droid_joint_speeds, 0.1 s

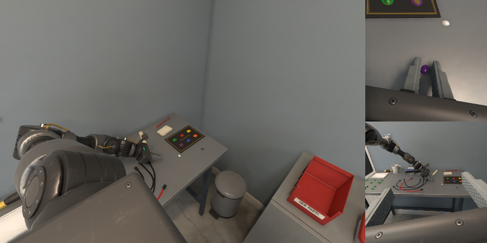R joints 57 44 -40 105 -52 43 -125, 481 -114 413, -20 98 -7, 97 21 15, 110. L joints -44 66 6 90 -9 12 -125, 370 604 15, 73 -21 -65, -28 -96 0, 18. Torso joints 851. Camera 104 67 710, 50 61 -61, 78 -63 0

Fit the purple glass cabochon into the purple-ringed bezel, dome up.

[0.00, 0.00, 0.00, 0.00, 0.00, 0.00, 0.00, 0.00, 0.00, 0.00, 0.00, 0.00, 0.00, 0.00, 0.00, 0.86, 0.000]
